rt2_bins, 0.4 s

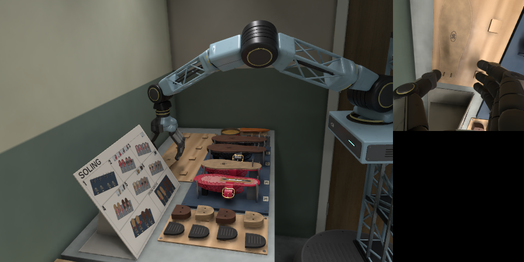R 879 -38 79, -1 0 -100, -100 2 1, 79, tips 0 -52 176, 30 50 178, 0 50 178, -30 50 178. Camera 593 1146 604, 12 -94 -33, -99 -10 -6

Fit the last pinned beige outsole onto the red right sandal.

0 146 123 110 127 129 109 122 128 128 128 128 128 128 128 128 128 128 128 128
